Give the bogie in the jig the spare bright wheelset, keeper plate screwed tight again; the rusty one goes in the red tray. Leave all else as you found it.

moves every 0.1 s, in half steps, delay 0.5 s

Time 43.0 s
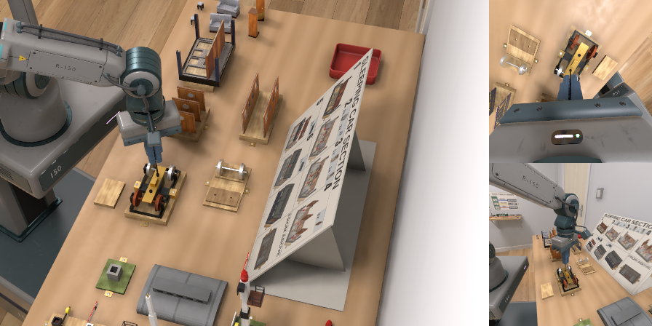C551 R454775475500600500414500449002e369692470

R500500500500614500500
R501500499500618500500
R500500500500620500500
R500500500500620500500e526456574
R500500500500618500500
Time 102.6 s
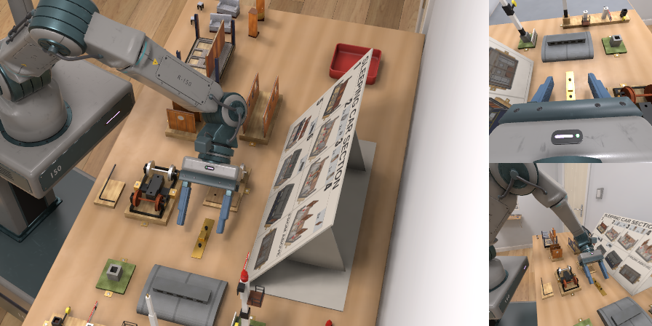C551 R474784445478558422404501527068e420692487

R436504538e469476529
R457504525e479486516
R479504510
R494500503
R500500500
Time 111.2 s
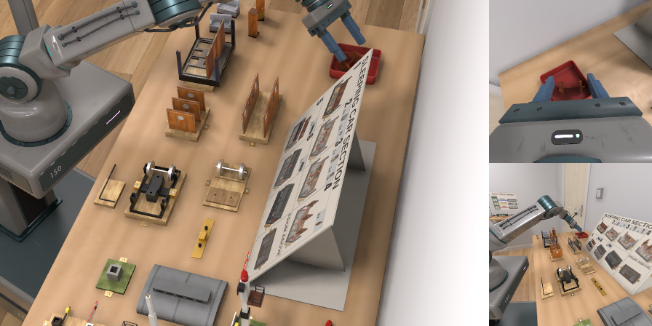C551 R560780561557564448433501426065e461721535

R419486411501534501500e462458453
R426496398503534503500e464466448
R429500395503536503500e461468451
R429500395501536501500e459468453
R429500395501534501500e458470454
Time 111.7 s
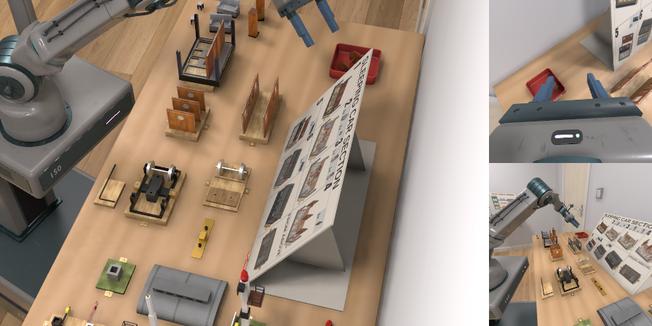C551 R537766550545564438418502443065e450704527

R429500395503534503500e455472457
R429502395504534501500e454474461
R430506397503536500500e457478464
R433512402501534501500e465486467
R443530415501534501500
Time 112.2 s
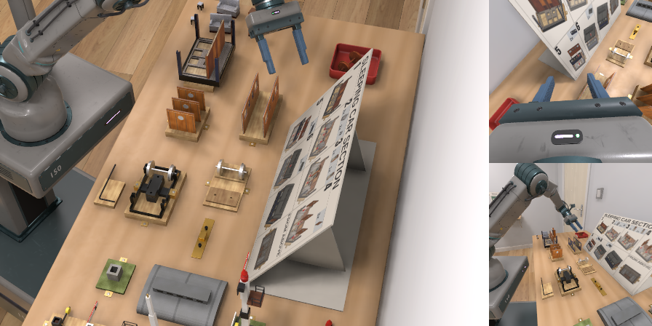C551 R516765519521566428404502474065e439695513

R450548427501534501500
R456562439503532503500
R461564446503530503500
R470550460501524501500
R481534473500516500500
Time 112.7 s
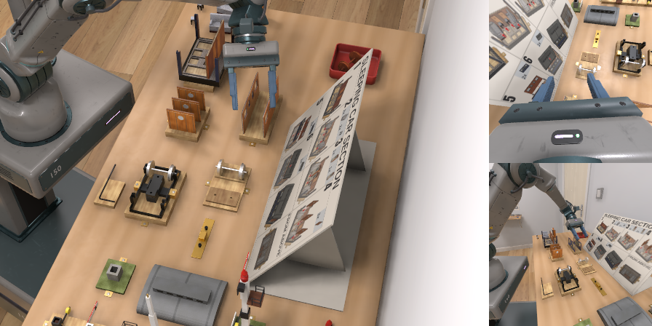C551 R500768496500568426400502502065e429690504

R490516487500508500500
hold
hold
hold
hold
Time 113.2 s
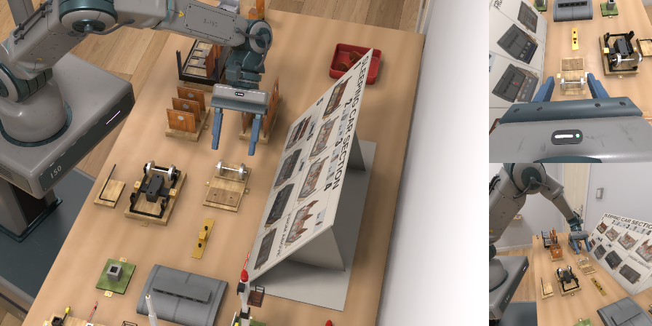C551 R491782483481569430404501526065e432695497

R499506496
R497514492
R498522490e505512486
R500524494
R500520497
R500514500
hold
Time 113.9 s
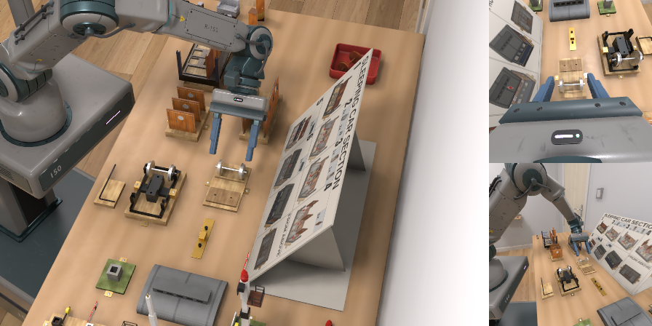C551 R490785482480569430404500527065e432696496

hold
hold
R500500500500500500460
R500500500500500500460
R500500500500500500460
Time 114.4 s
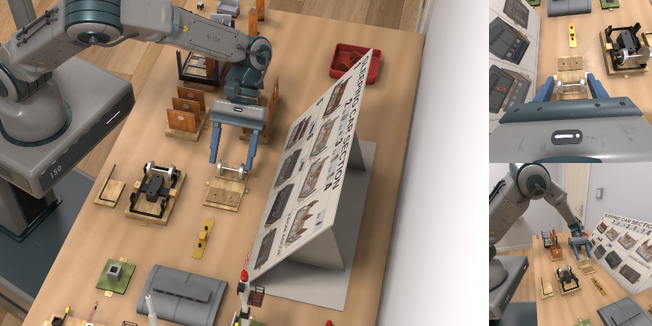C551 R490789481480569430404500527065e434698495

R499500499501500499490
R499500499501500499490
R500500500500500500490
hold
hold
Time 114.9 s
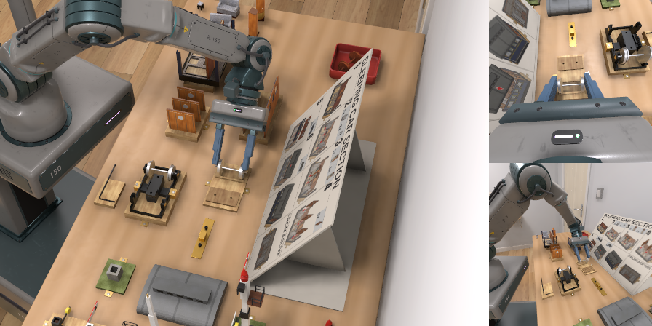C551 R490789481480569430404500527052e434698495

hold
hold
hold
R499494499
R497486500
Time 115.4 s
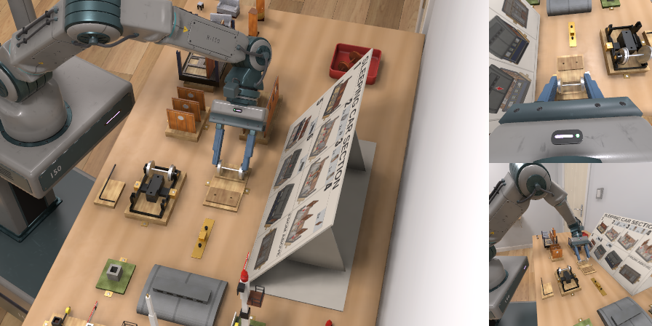C551 R490789481481569430404500527052e434698495

R499470501
R497456500499500501500
R487448493496500501500
R470448485
R443462470496500501500e442460503
R417478456496502501500e429458501
R404488450496502501500e424456510
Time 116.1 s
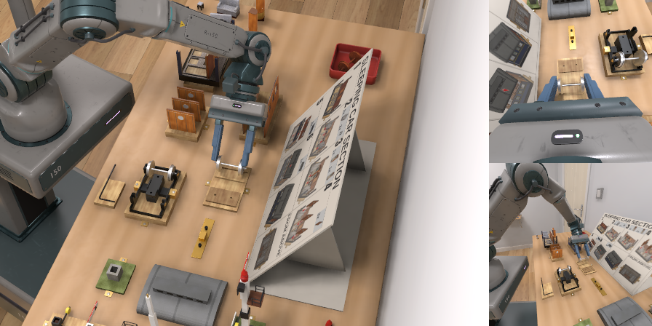C551 R489782481480569430404500527052e431695496

R404490450496500501500e423456520
R410496452496500501500e433464524
R416504455496500501500e445472522
R426512462496500501500
R440518470496502501500
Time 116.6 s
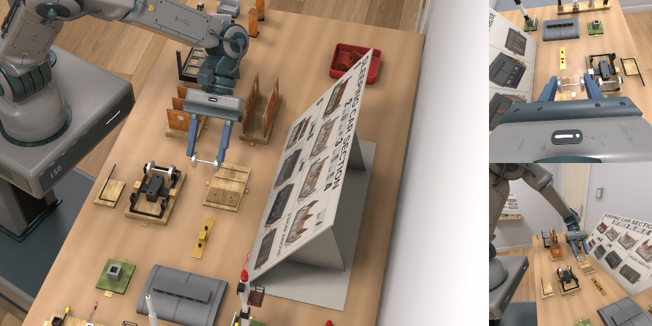C551 R473775472480566427404501528052e415684498

R463526481
R483530489
R493526496
R499518501
R501508501
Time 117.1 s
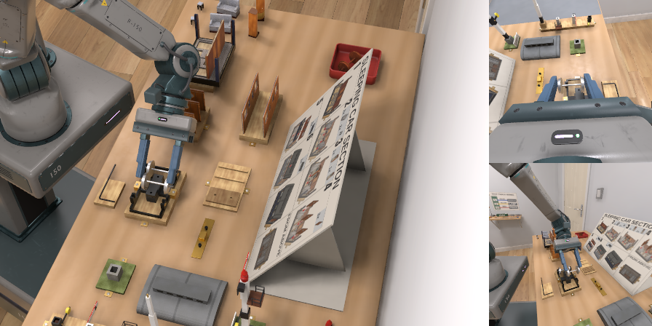C551 R450777460479562425404501528052e401677503

hold
hold
hold
R501506499500498500500
R503512500
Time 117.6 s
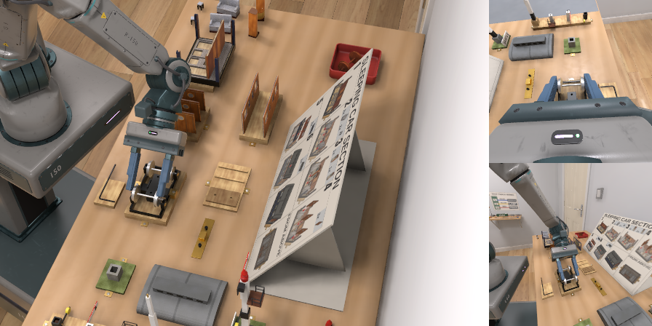C551 R449782459479562425404501528052e404679500

R503512500
R500508500
R497506500
R497506500
R497502500
R496500501
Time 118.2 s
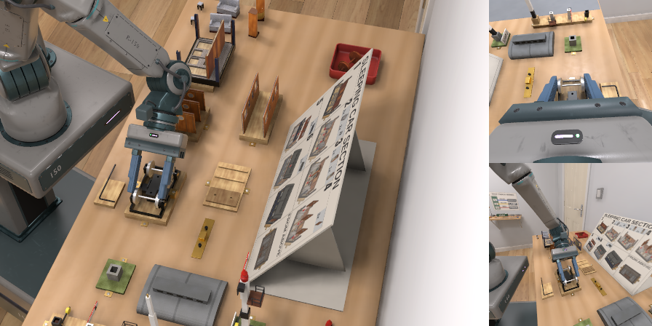C551 R449784459479562424404501527052e405680499

R500504500
R500506500
R501504499
hold
hold
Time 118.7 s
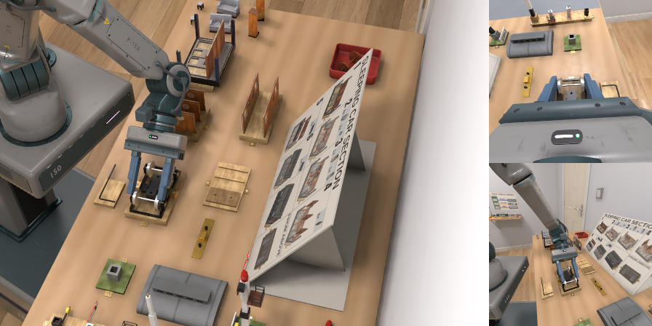C551 R449785459480562425404501527052e405680498

R500502500500500500516
hold
hold
R500500500
hold
hold
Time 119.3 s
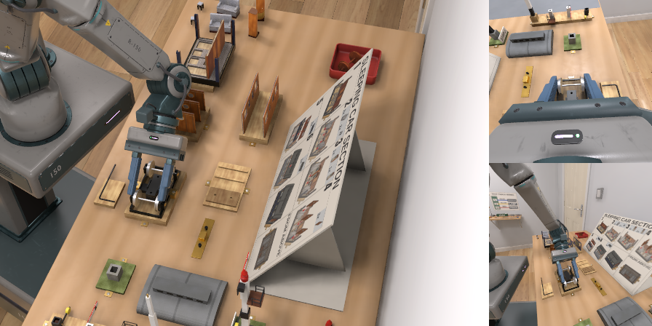C551 R449785459479562424404500527057e406681498

R499492501
R500484500
R510476493
R525472483499500501500
R548478471497500500500
R564488462497500500500e530528460
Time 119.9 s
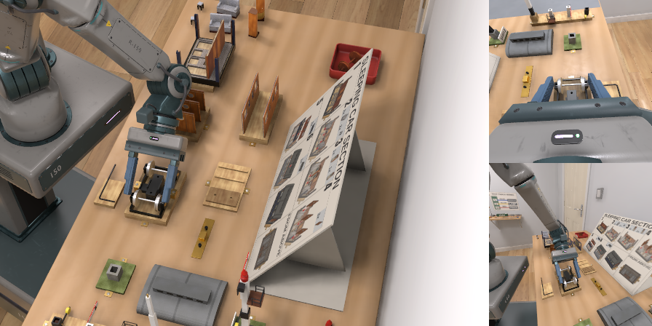C551 R449785459479562425404500527068e405680498

R571506458497500500500
R571522458496500501500
R567538465496500501500
R560548469496500499500
R543542478496500499500
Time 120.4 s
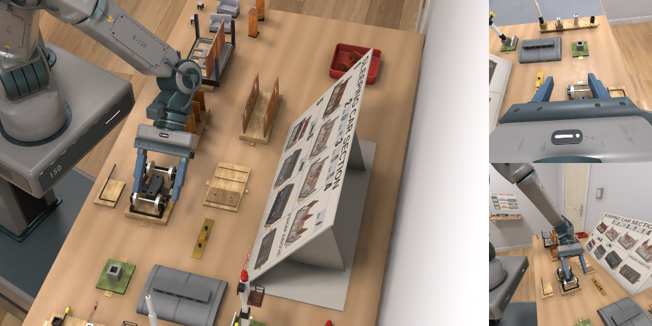C551 R458780453479561424404500527068e407682495

R528528485
R514514494
hold
hold
hold
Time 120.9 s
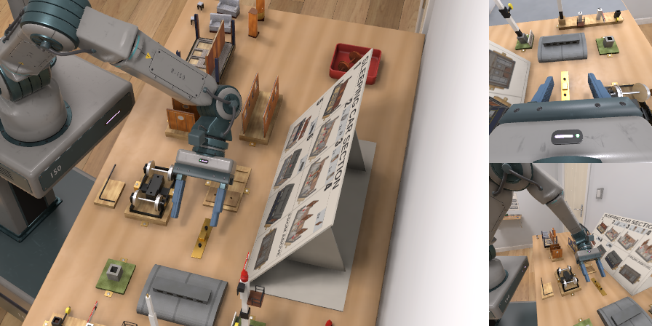C551 R475789444477558422404501528068e422696484

R500510494500500500460
R498520490500500500460
R497524492500500500467e505516486
R497518497
R500512500
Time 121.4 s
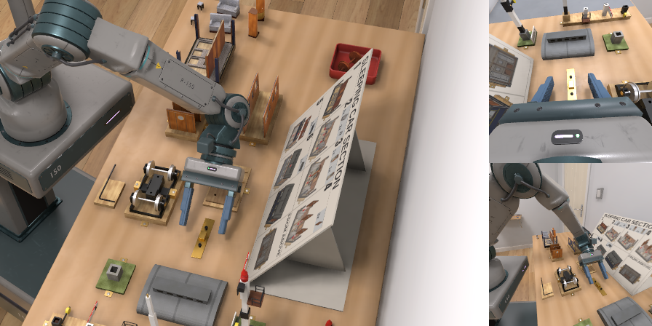C551 R476791443478558422404501528068e424697483

R500504500
hold
hold
R500500500500500500474
hold
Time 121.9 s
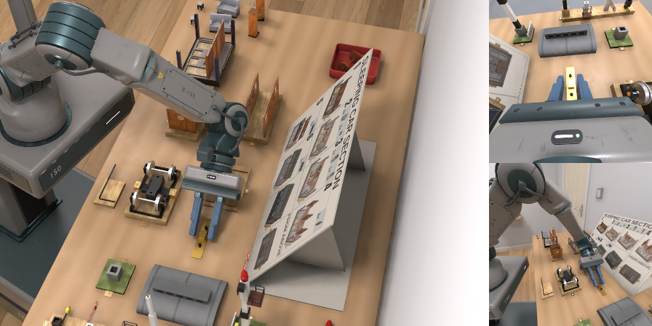C551 R476796442478558422404501528026e426701481

hold
hold
hold
hold
R500494500
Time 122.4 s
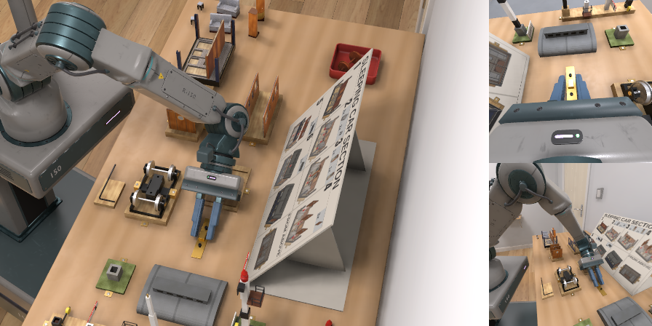C551 R476796442478558422404501528011e426700481

R499486501
R496472504
R490458507
R482446516
R472442529
R457452548e460454536
R445466560e458456540
R438478565e460460545
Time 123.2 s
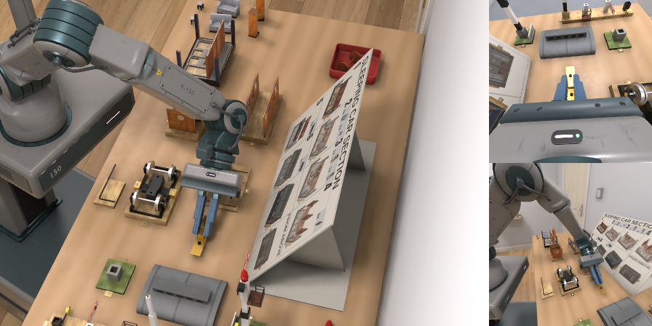C551 R476792443478558422404501528011e423697484

R439486566
R445496558
R453508549500500503500
R467518537
R478522526500500500500
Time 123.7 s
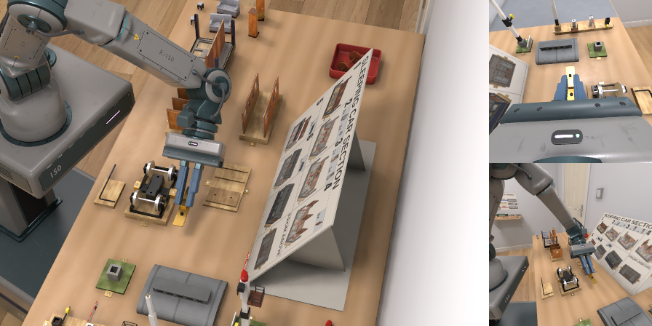C551 R463779456478558422404501527011e412684494

R489520512
R496516501
R500510500
hold
hold
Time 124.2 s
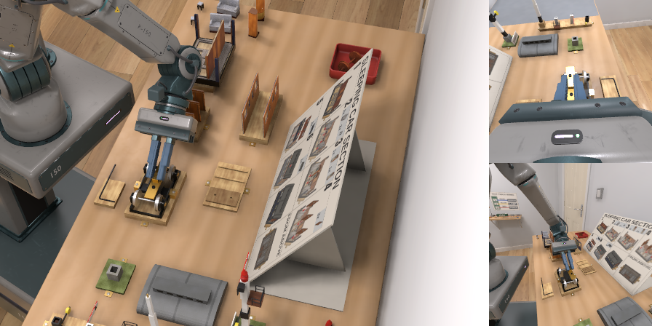C551 R452781468478558421404501527011e409680501

hold
R501504499
R501508499
R501508499
R500504500
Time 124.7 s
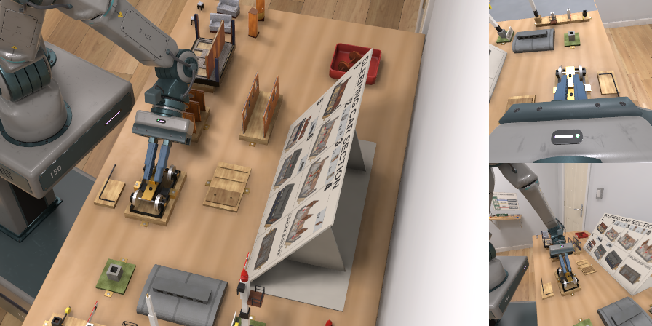C551 R451784468478558421404501527011e410681500

R500502500
R499502501
R496504501
hold
hold
R500504500
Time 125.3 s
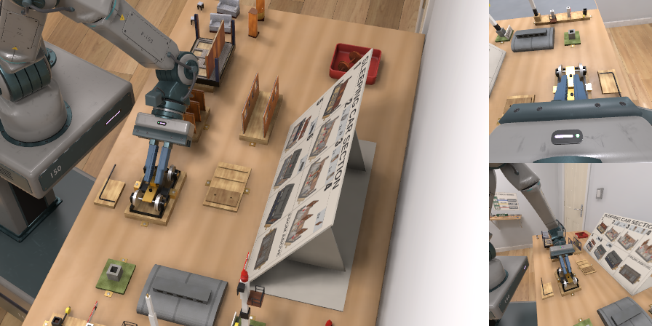C551 R452785468478558421404501527011e411682499

hold
R501502499
hold
hold
R500500500
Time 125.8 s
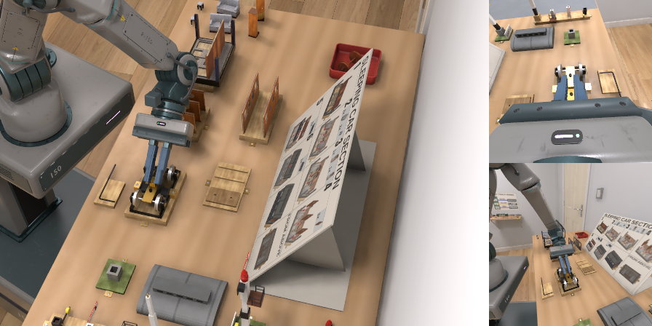C551 R451786468478558421404501527011e412682499

hold
hold
hold
R500500500500500500513
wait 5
R501492501
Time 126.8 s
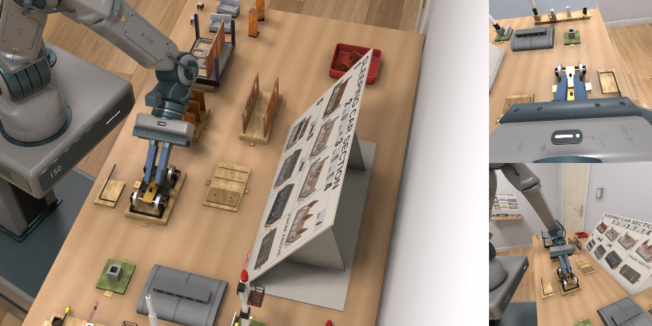C551 R452786468478558421404501527024e412682499

R500484503501502499500
R496478507504516493500
R490474510510532484500
R483476512515550476500
R476478510518564470500
R475480512519572466500
R476482513521572464500
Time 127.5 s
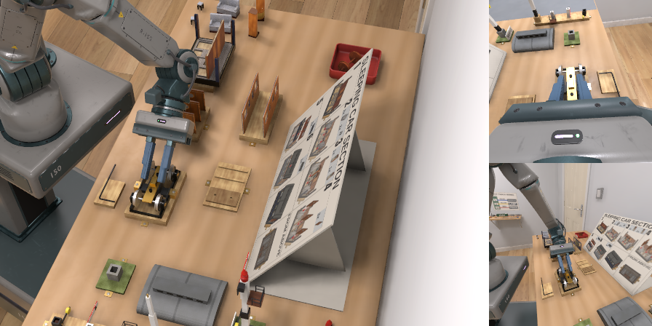C551 R451783469476559423405502532024e409681501

R478482515521572464500
R479482516521572464500e455486518
R479482516521572467500e455486524
R478484515521572467500e461486535
R479488516521574470500
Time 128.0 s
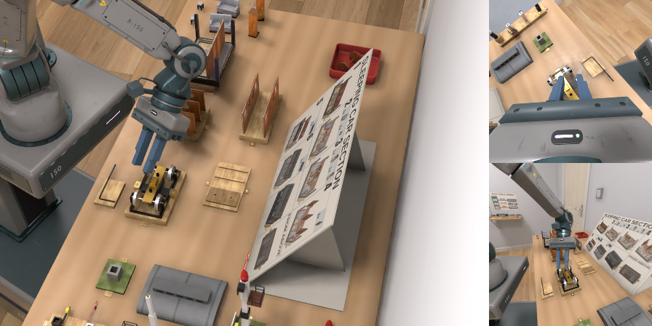C551 R445776473459582459448516584024e400676506

R481494517522574477500
R480508515527572492500
R482522513530572506500
R480532512533572515500
R479534513534572519500
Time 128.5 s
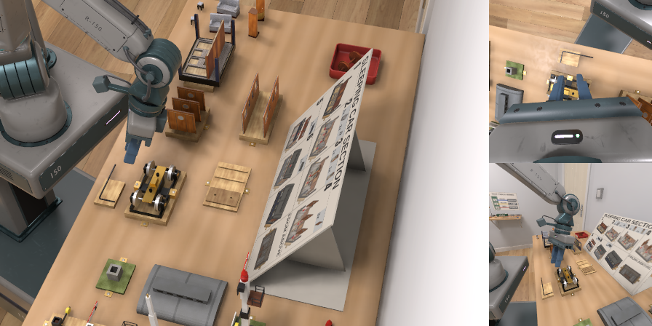C551 R440772477471596497511506599024e389672514

R480534512536570521500
R482536510537570519500e491530422
R480536509537572519500
R480534509534572519500
R482534507534570519500
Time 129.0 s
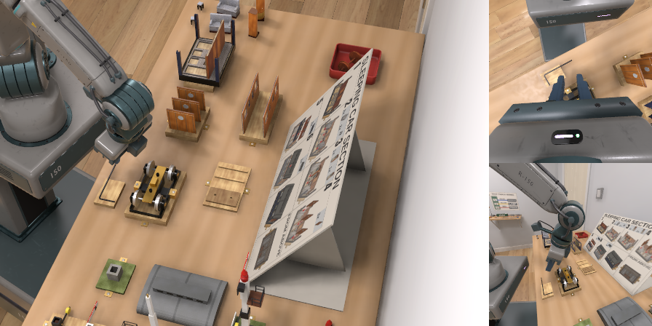C551 R435778480480589541572486567024e389676501

R483532506533566518500
R486526503526550514500
R492516503516532510500
R496508501507516504500
hold
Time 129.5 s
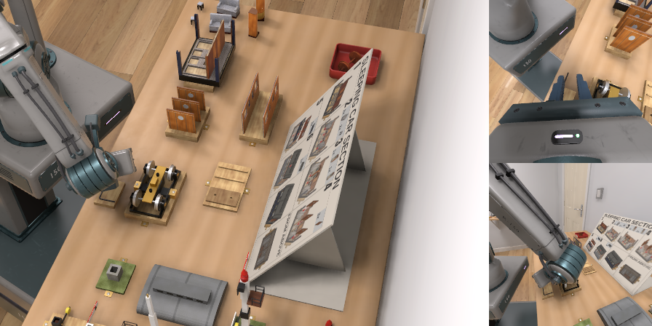C551 R429788483509564576600492495024e385683483

hold
hold
R502510507
R503522511
R503524508
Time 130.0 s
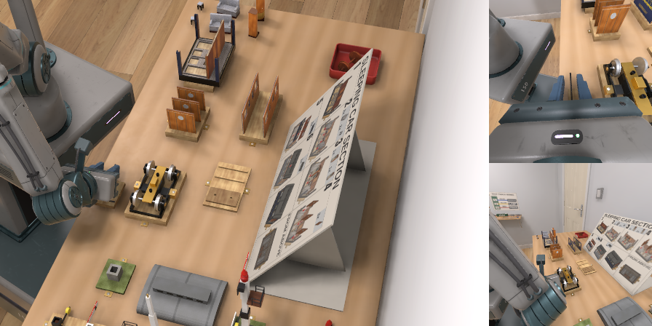C551 R427792483522557579596499473024e382687477

R501520501
hold
R500504500
hold
hold
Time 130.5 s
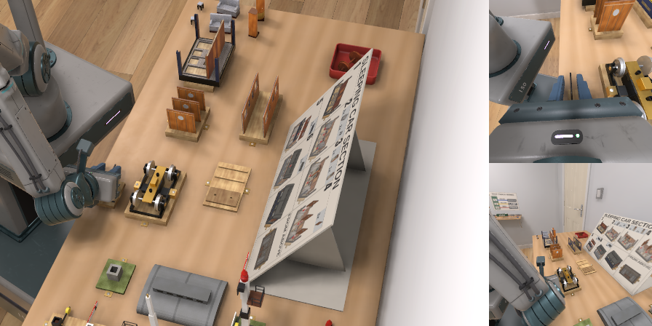C551 R428796485522557579596499474024e382688475

R500500500500500500476
hold
hold
hold
hold
hold
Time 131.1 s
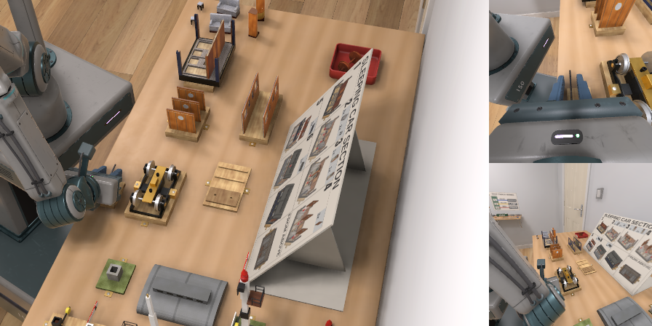C551 R428797485522557579597499474003e383689474

R500492500490500504500
R499484501477500506500
R500472503461500509500
R501462499448500514500
R511454497441500515500
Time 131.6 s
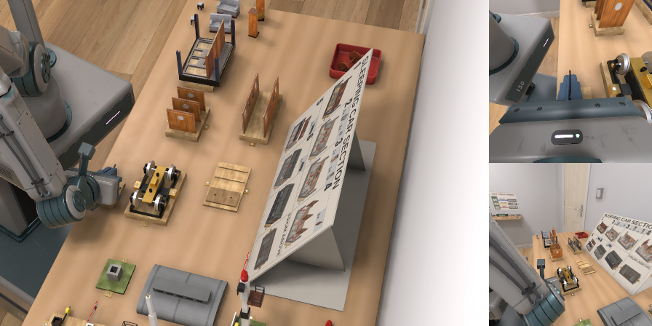C551 R428797485522557579597499474002e383689474

R522452491440500517500
R535454484440498517500
R545454479438498515500
R548464479438500515500
R548474479438500515500
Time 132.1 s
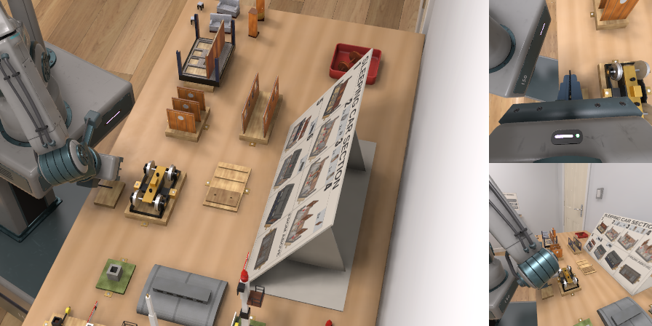C551 R429788485515585551597499474002e384674503

R549486478438500515500
R551494479438500515500
R551498482441500515500
R546502484445500514500
R534508485459500508500
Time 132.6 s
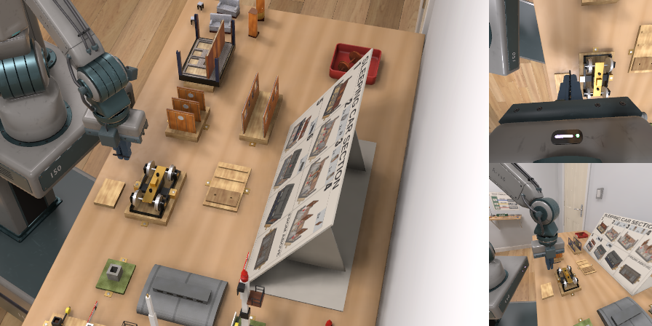C551 R442777479498599490597500475002e383670528

R520514491475500503500
R507514496e521508470
R501512499
R499506499500500500500
hold
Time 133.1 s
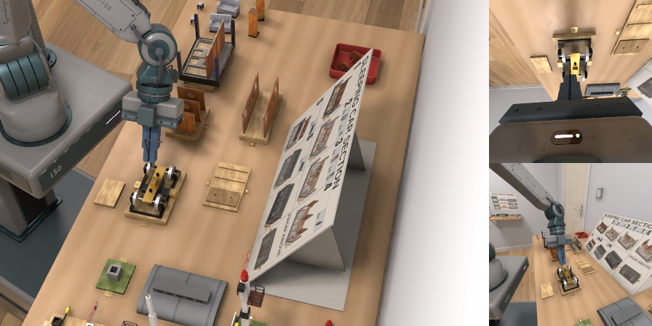C551 R453778475487585449597500476002e393672519

R500500500
hold
hold
R500502500
R500506500
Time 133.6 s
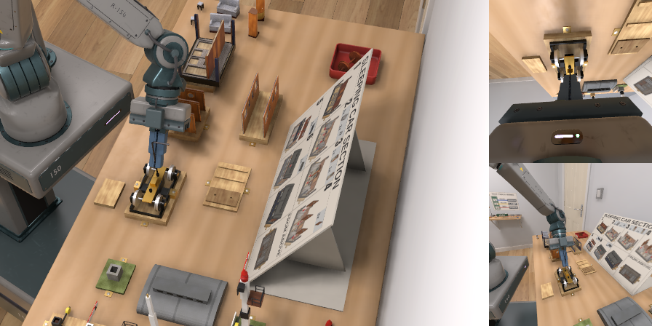C551 R454780475487582445597499476002e396673515

R500506500
R500504500
R500506500
R500508500
R500506500
hold
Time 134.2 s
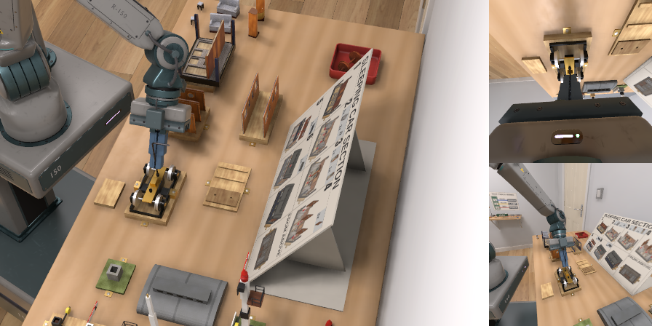C551 R454781475487582445597499476002e396673514

hold
R500502500500514500500
R500502500501528499500
R499502499503534500500
R499502499500536500500
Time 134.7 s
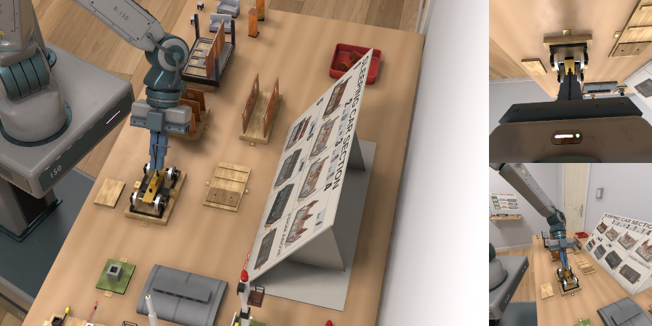C551 R454782475487582445597499476002e397674513

R500502500500536500500
R500502500500536500500
R500502500500534500500
R500502500500534500500
R500502500500536497500
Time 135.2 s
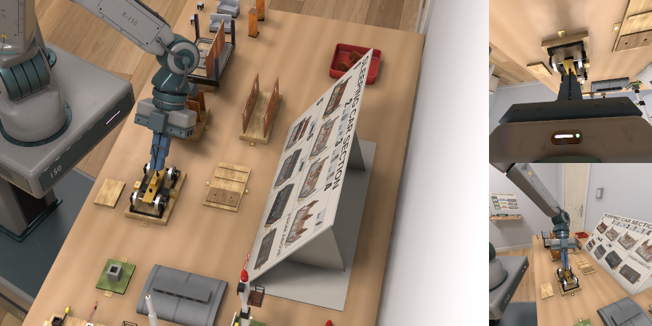C551 R453782475474582450589500454002e402676508

R500502500500536497500
R500502500500534500500e512514476
R500502500500534500500
R500502500501536499500
R500502500501532499500
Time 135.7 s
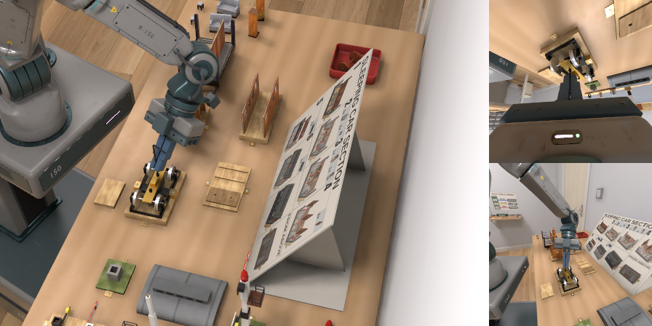C551 R453782475458582463566500425002e408680503

R500500500500520500500
hold
hold
R500502500500500500528
hold
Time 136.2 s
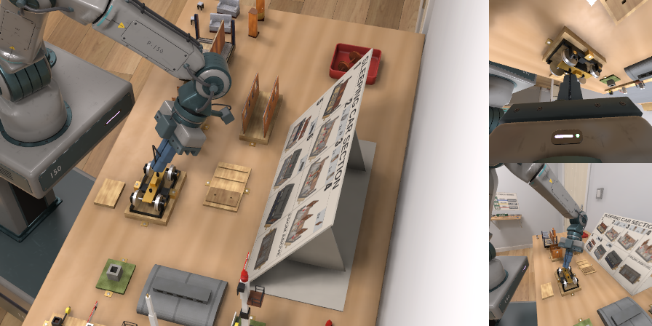C551 R453782475448582477542501409002e412683497

R500500500
hold
hold
hold
R500498500504484493500
